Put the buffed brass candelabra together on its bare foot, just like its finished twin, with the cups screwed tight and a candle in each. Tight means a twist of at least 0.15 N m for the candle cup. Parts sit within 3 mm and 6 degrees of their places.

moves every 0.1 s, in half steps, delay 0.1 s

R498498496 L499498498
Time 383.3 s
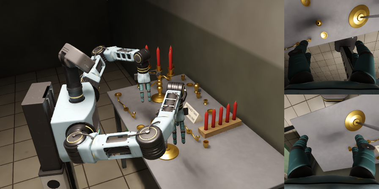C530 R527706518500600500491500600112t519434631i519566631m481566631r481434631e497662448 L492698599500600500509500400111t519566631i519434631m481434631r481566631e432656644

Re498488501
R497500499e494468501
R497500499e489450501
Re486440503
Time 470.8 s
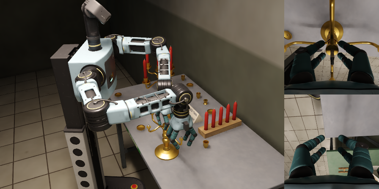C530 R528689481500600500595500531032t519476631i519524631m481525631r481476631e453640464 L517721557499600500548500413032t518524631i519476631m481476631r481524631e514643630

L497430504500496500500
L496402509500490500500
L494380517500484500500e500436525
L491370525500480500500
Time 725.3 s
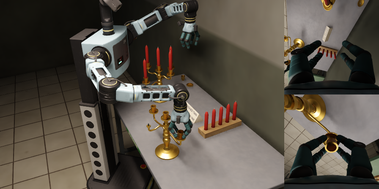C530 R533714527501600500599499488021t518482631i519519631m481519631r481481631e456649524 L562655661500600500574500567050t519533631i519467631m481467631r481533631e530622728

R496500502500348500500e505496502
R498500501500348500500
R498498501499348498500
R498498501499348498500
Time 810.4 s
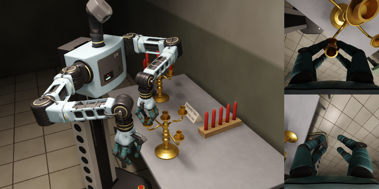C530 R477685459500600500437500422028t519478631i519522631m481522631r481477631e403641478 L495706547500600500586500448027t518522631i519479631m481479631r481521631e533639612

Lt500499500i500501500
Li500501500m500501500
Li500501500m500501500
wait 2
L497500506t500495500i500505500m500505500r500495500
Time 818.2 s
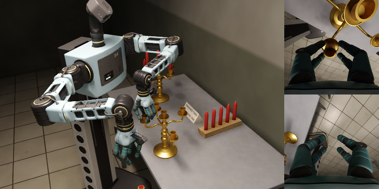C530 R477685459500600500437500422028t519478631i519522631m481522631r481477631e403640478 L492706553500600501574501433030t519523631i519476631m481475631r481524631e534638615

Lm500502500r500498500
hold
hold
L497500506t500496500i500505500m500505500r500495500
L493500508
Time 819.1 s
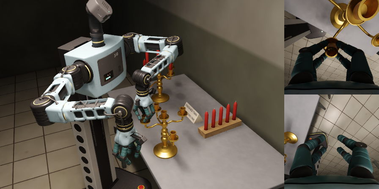C530 R477685459500600500437500422028t519478631i519522631m481522631r481477631e403640478 L491706553500600501574500433014t518516631i519485631m481485631r481515631e534638615

Lt500496500i500505500m500505500r500495500
Lt500496500i500505500m500505500r500495500
L498500505500502500500t500501500i500505500m500505500r500495500
L498500508500504500500i500500499m500505500r500499500
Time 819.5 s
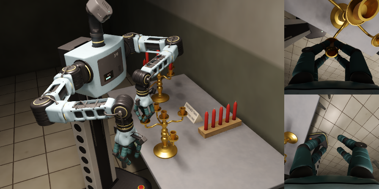C530 R477685459500600500437500422028t519478631i519522631m481522631r481477631e403640478 L491706553500600501574501433007t518513631i519489632m481490631r481511632e534638615

L498500508500506500500m500506499
L499500510500508500500t500496499i500507497m500505497r500493497
L500500512500510500500t500490497i500515494m500512494r500483493
L498500513500510500500t500487495i500519491m500517490r500479489
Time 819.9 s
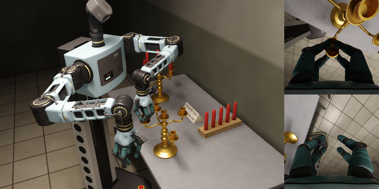C530 R477685459500600500437500422028t519478631i519522631m481522631r481477631e403640478 L491706554500600501571501430002t518512630i519493630m481494630r481511632e535638616

L498498513500510500500t500488495i500519491m500518490r500477489
L499498514500508500500t500489494i500520489m500519489r500476487
L499498514499508498500t499488495i500520489r500478488
L499498514499508498500m500517490
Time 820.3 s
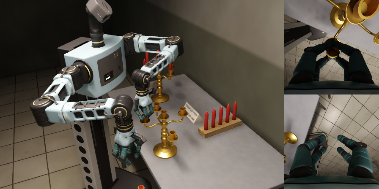C530 R476685459500600500437500422028t519478631i519522631m481522631r481477631e403640478 L490706555500600501568501427000t519508629i519496629m481498628r481506630e535639616

L501496513500510500500t499489495r500479488
L501496513500510500500
L502496512500510500500
L502498512500508500500
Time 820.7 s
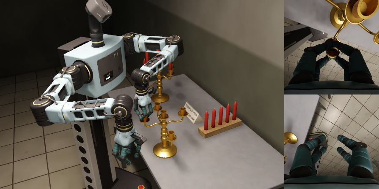C530 R476685459500600500437500422028t519478631i519522631m481522631r481477631e403640478 L490706556500600501564500423000t519508629i519496629m481498628r481505630e535638617

Le499490503
L502498508
hold
hold
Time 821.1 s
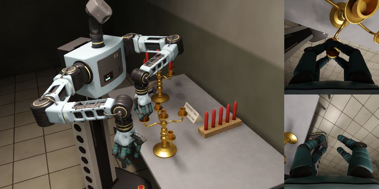C530 R476685459500600500437500422028t519478631i519522631m481522631r481477631e403642478 L490706557500600501562500422000t519508629i519496629m481499628r481505630e535637617

hold
hold
L503498501498498501500
L504498498498494501500t499495497i500512493m500508495r500488493
L504498495498490501500t499505500i500496499m500492500r500504499
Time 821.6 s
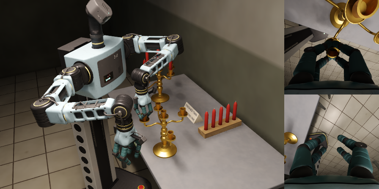C530 R476685459500600500437500422028t519478631i519522631m481522631r481477631e403642478 L490706557500600501563501422000t519508629i519495630m481498628r481505630e535637617

L505496493499488498500t499513502i500484501m500481502r500516501
Lt499514503i500483502m500480503r500518502
Lt499512502i500484501m500482502r500519502
Lt500504501i500493501m500492501r500508501
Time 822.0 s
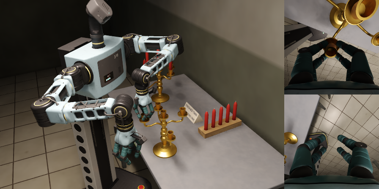C530 R477685459500600500437500422028t519478631i519522631m481522631r481477631e403642478 L491706556500600501567500426027t518522631i519479631m481479631r481521631e535637617

Li500498500m500498500r500502500
Lt500498500i500501500m500501500r500498500
Lm500502500
hold
Li500501500m500501500
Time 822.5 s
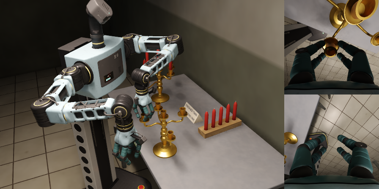C530 R477685459500600500437500422028t519478631i519522631m481522631r481477631e403642478 L490706556500600500567500426028t518522632i519477631m481478631r481522631e535637616

Lt500494500i500505500m500505500r500495500
L498500505
L496500509t500494500i500505500m500505500r500495500
Lt500494499i500505500m500505500r500495500
Lt500494499i500505500m500505500r500495500
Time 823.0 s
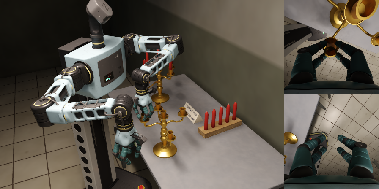C530 R477685459500600500437500422028t519478631i519522631m481522631r481477631e403642478 L490706556500600500567500426017t518515632i519482631m481483631r481517631e535637617

Lt500494500i500505500m500505500r500495500
Lt501500500i500505500m500505500r500495500
Lt500501500i500505500m500505500r500495500
Li500505500m500505500r500495500
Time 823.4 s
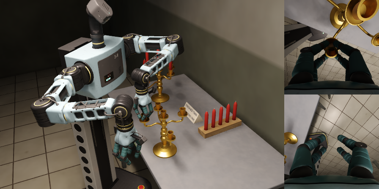C530 R477685459500600500437500422028t519478631i519522631m481522631r481477631e403642478 L490706557500600500567500426007t519511631i519488631m481488631r481511631e535637617

L498498505500502500500i500501500m500505500r500499500
L499498507500506500500i500499500m500505500
L500500509500508500500t500496499i500506498m500505498r500493498
L499500510500508500500t500491496i500515494m500513493r500484493
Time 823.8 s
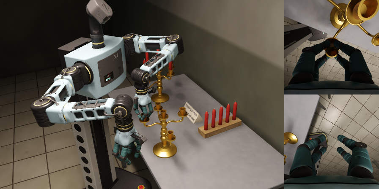C530 R477685459500600500437500422028t519478631i519522631m481522631r481477631e403642478 L490706557500600500566500425007t519513631i519489631m481492632r481511632e535637617

L500500512500508500500t500488494i500518491m500516490r500480490
L499498514500508500500t500489495i500518490m500517490r500479489
L501498513500510500500t499489495i500519489m500518490r500478488
L501496513500508500500t499488494i500520488m500518489r500478487
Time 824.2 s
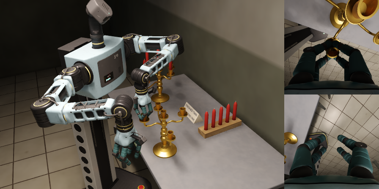C530 R476685459500600500437500422028t519478631i519522631m481522631r481477631e403642478 L489706558500600500562500422000t519508629i519494630m481497629r481506630e535637618

L501496513500508500500
L502496512500508500500m500517490r500480488
L501496511500508500500
L501496511500508500500
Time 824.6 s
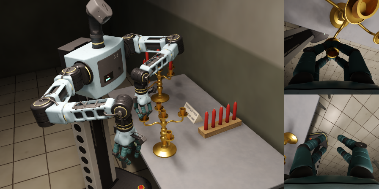C530 R476685459500600500437500422028t519478631i519522631m481522631r481477631e403642478 L489706559500600501559500419000t519507629i519494630m481498628r481504629e536637618

L501496511498510501500
L502496512498510501500
L502496512500508500500
L501496511500508500500
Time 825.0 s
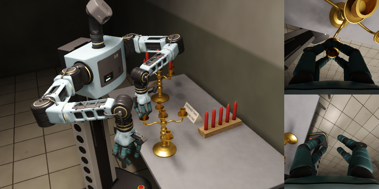C530 R476685459500600500437500422028t519478631i519522631m481522631r481477631e403642478 L489706560500600500555500416000t520507629i519494630m481498628r481504629e536637620

L502498508
hold
hold
L503496505
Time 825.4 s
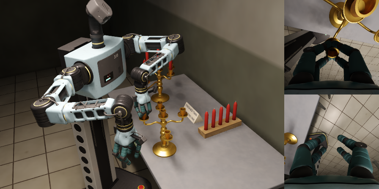C530 R476685459500600500437500422028t519478631i519522631m481522631r481477631e403642478 L489706561500600500552500415000t520507629i519494630m481498628r481504630e536637620

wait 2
L503496501500496500500t499491496i500518490m500514492r500483490
L503498496500492500500t499500499i500506496m500502497r500495496
L502498492500488500500t499510502i500491501m500487502r500511501
L502498492500486500500t499515502i500485501m500481502r500518501
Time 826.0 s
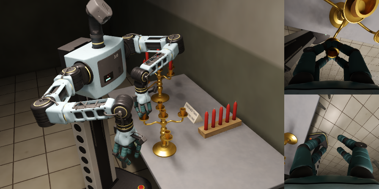C530 R476685459500600500437500422028t519478631i519522631m481522631r481477631e403642478 L489706561500600501554501416000t520508629i519493630m481496628r481505629e536638619

L503496494t499515502i500484501m500480503r500519502
L501498497i500487500m500483501r500514501
Lt500502501i500495501m500494501r500505501
Lt500499500i500500501m500500501r500500501
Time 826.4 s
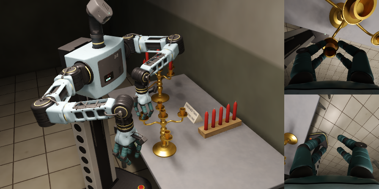C530 R477685459500600500437500422028t519478631i519522631m481522631r481477631e403642478 L490706559500600501558501419031t519523631i519476631m481476631r481523631e536638619

Li500502500m500503500r500499500
Lr500499500
hold
hold
L499500507t500496500i500505500m500505500r500494500
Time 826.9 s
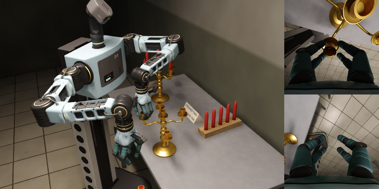C530 R477685459500600500437500422028t519478631i519522631m481522631r481477631e403642478 L490706559500600501558501419028t519522631i519478631m481478631r481523631e536638619

L497498511
L498498513t500496500m500505500r500494500
Lt500496500i500505500m500505500r500494500
Lt500496500i500505500m500505500r500494500
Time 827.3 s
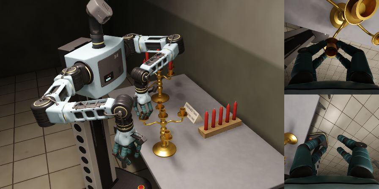C530 R477685459500600500437500422028t519478631i519522631m481522631r481477631e403642478 L489706560500600501558501419018t519517631i519483631m481483631r481516631e536637619

L499500503t500496500i500505500m500505500r500494500
Lt500496500i500505500m500505500r500494500
Lt500496500i500505500m500505500r500494500
L498500505499502498500t500496500i500505500m500505500r500500499
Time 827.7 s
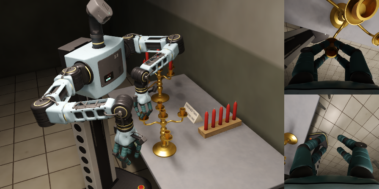C530 R477685459500600500437500422028t519478631i519522631m481522631r481477631e403642478 L489706560500600501558501419008t519512631i519488631m481488631r481510632e536638619

L499500507499504498500t500499500i500499500m500505500r500501499
L499500510500506500500t500501500i500499500m500506500
L500498512500508500500t500497499i500505498m500505498r500494498
L500498512500508500500t500490496i500515494m500513493r500484494
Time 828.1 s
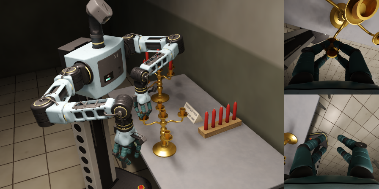C530 R476685459500600500437500422028t519478631i519522631m481522631r481477631e403642478 L489706561500600501556500417006t519512631i519489631m481492632r481512631e536637620

L501500513500508500500t500485493i500522489m500520488r500476488
L501500513500508500500t500485493i500522488m500522487r500474486
L501498513500510500500
L502498512500510500500m500518489
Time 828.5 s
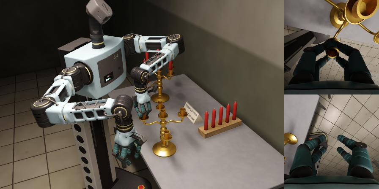C530 R476685459500600500437500422028t519478631i519522631m481522631r481477631e403642478 L489706562500600501552500415000t520507629i519495629m481497629r481505630e537638620

L504496511500508500500
L504498511500508500500
L504498511500508500500
L504498511498508501500
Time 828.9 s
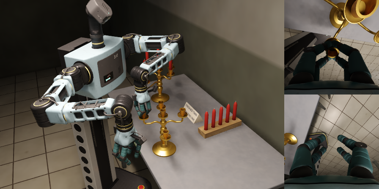C530 R476685459500600500437500422028t519478631i519522631m481522631r481477631e403642478 L489706563500600501548501412000t520506629i519495629m481498629r481505629e537638621

L504498511498508501500
L503498510498508501500
L503498510500508500500
hold
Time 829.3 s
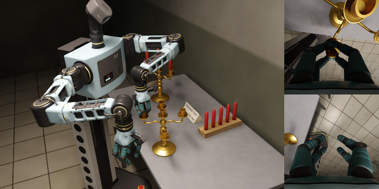C530 R476685459500600500437500422028t519478631i519522631m481522631r481477631e403642478 L489706564500600500544500410000t520506629i519495629m481498629r481505629e537638622

hold
hold
hold
L504498500499496498500t499491495i500517490m500514491r500483490
L503498496499492498500t499500499i500504497m500501498r500496497
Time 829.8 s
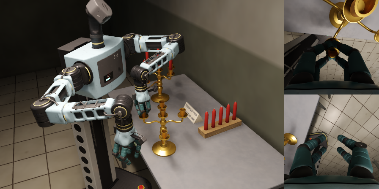C530 R476685459500600500437500422028t519478631i519522631m481522631r481477631e403642478 L489706565500600501543501410000t520506629i519494629m481498629r481505629e537638622

L502498492499488498500t499512502i500489501m500486502r500511501
L503498489498486501500t499515502i500484502m500481502r500517502
Lt499516502i500484502m500481502r500519502
Lt499508501i500487501m500484501
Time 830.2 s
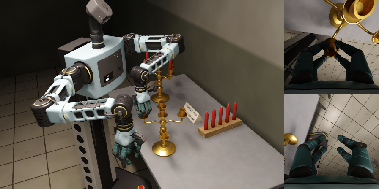C530 R477685459500600500437500422028t519478631i519522631m481522631r481477631e403642478 L489706563500600501549500413023t519521631i519481631m481482631r481518631e537638621

Lt500502500i500495500m500493500r500505500
Lt500499500i500500499m500500501r500499500
Li500502500m500503500r500498500
Li500502500
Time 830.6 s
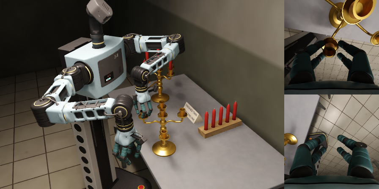C530 R477685459500600500437500422028t519478631i519522631m481522631r481477631e403642478 L489706563500600500550500413029t519522631i519477631m481477631r481522631e537638621

hold
Lm500501500
R501498506500498500500 L499498503
R507498517500490500500 L499490503
R515500535500478500500 L499478503
R530504563500460500500 L499460503e499476503
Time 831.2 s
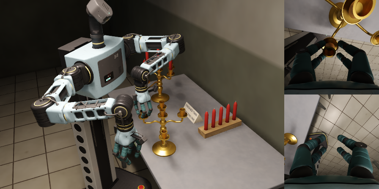C530 R477685460500600500439500421028t519478631i519522631m481522631r481477631e403642478 L489705563500600500550500413028t519522631i519478631m481478631r481522631e537637621

R545506590500442500500 L500442504
R554508610500428500500 L502424508
R560510622500420500500 L506414515
R562510626500416500500 L513412525500498500500
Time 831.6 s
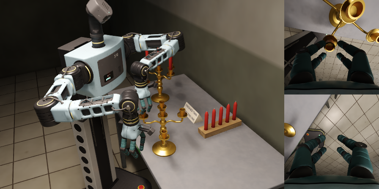C530 R484686473500600500465500406028t519478631i519522631m481522631r481477631e409641478 L490697563500600500550500413028t519522631i519478631m481478631r481522631e537632623

R563510627502416499500e570498503 L519418535
R564510629502416499500 L528432551
R562510630502414499500 L536444562
R564508629502414499500 L542454573502498499500e513482586
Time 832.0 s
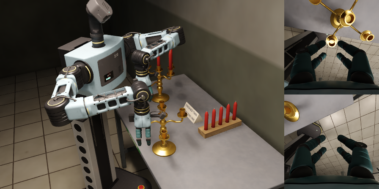C530 R494688491500600500509500400028t519478631i519522631m481522631r481477631e420641478 L493684568500600500551500414028t519522631i519478631m481478631r481522631e539628631

R564510629502414499500 L547458577
R564512629502416499500 L549462580
R563516627501416497500 L549462580
R559526623501416497500e598508537 L545466578
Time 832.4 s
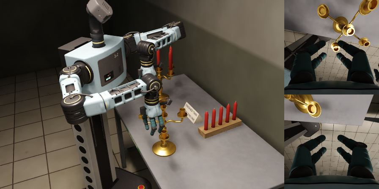C530 R504690511499600500552500414028t519478631i519522631m481522631r481477631e435642482 L500678579500600499551500414028t519522631i519478631m481478631r481522631e540627646

R553536613501420497500e588508540 L540470569502498499500
R540544585500434500500e570514537 L531476556
R525544554500450500500e543518524 L522482540
R513534527502470499500e524514514 L513488525
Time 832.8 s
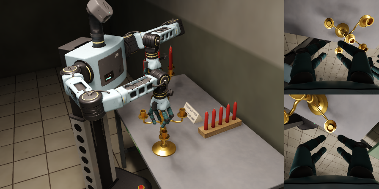C530 R512696527500600500581500442028t519478631i519522631m481522631r481477631e447644488 L506674590500600499552499415028t519522631i519478631m481478631r481522631e539627658

Re507512505
R499508503501494497500
hold
hold
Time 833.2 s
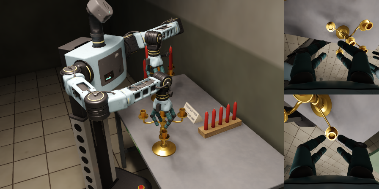C530 R513699529500600500587500450028t519478631i519522631m481522631r481477631e448645488 L508672592500600500552500415028t519522631i519478631m481478631r481522631e539627660

L496500502
hold
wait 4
L496498497
hold
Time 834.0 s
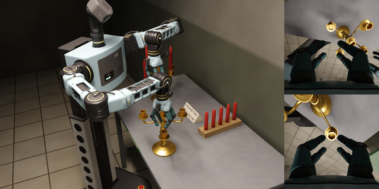C530 R513699529500600500587500450028t519478631i519522631m481522631r481477631e448645488 L507673592500600500552500415028t519522631i519478631m481478631r481522631e539627660

hold
L497500499
hold
hold
R499512503
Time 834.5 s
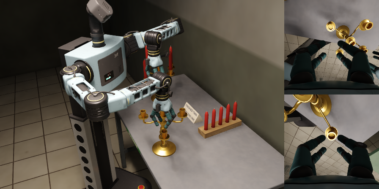C530 R513699529500600500587500450028t519478631i519522631m481522631r481477631e448645488 L507673591500600500552500415028t519522631i519478631m481478631r481522631e539627660

R500524504
R503542505
R503554505
R502560504500500500500
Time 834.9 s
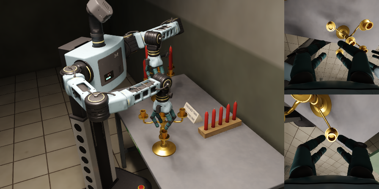C530 R513703530500600500587500450028t519478631i519522631m481522631r481477631e449648489 L507673591500600500552500415028t519522631i519478631m481478631r481522631e539627660

R501560502
R498550501
R498538501500500500500
hold
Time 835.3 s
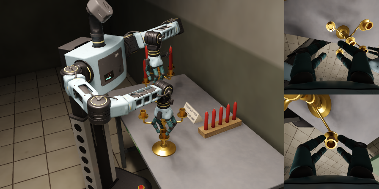C530 R514712530500600500587500450028t519478631i519522631m481522631r481477631e449652489 L507673591500600500552500415028t519522631i519478631m481478631r481522631e539627660

R498512501
hold
hold
hold
